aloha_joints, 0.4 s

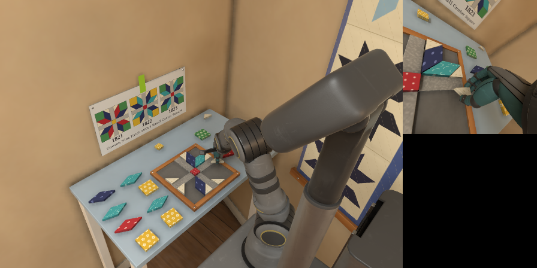R joints -30 18 -55 127 6 7 17, 437 -183 863, 0 0 -100, 73 -68 0, 17, tips 13 25 104, 18 55 105, 3 55 106. Torso joints 488. Base. Camera -133 481 1691, 55 -55 -63, -70 -71 1
[-0.518, 0.313, -0.966, 2.224, 0.113, 0.130, 0.295, 0.22, 0.013, 0.025, 0.104, 0.018, 0.055, 0.105, 0.003, 0.055, 0.106, 0.488, 0.000, 0.000, 0.000]

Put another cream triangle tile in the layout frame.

[-0.494, 0.327, -0.938, 2.220, 0.123, 0.120, 0.294, 0.03, 0.013, 0.033, 0.103, 0.018, 0.051, 0.104, 0.004, 0.051, 0.105, 0.488, 0.000, 0.000, 0.000]
